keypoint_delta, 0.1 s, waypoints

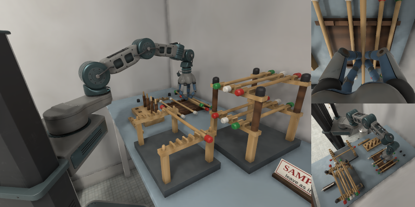R 172 357 964, 0 100 0, 93 0 -36, 15, tips 0 -16 155, 18 0 156, 0 18 157, -16 0 157. Base. Camera 431, -4 37 93, 100 10 0

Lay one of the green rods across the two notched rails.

R480454447512500495487500506t500519489i470500480m500468479r532500478 B500500500
